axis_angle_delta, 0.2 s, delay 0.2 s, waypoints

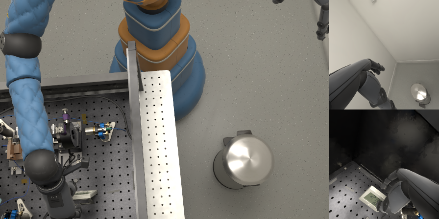R 318 -691 114, -12 12 -99, 70 -69 -17, 34, tips 17 21 123, 26 71 125, 6 72 124, -15 71 121. L 494 -72 457, 0 0 -100, -100 0 0, 96, tips 17 13 122, 29 -106 123, 6 -107 125, -18 -107 121. Camera 524 -542 1063, -18 21 -96, 77 64 0

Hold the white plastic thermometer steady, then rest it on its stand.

right position: -0.2 0.3 -2.8; rotation: -0.73 -0.68 -0.10 0.2; gripper: 2.2; thumb: 0.0 0.7 0.0; index: 0.0 -0.7 0.0; middle: 0.0 -0.7 0.0; ring: 0.0 -0.9 0.0
left position: 0.0 0.0 0.1; rotation: -0.68 -0.70 0.24 0.1
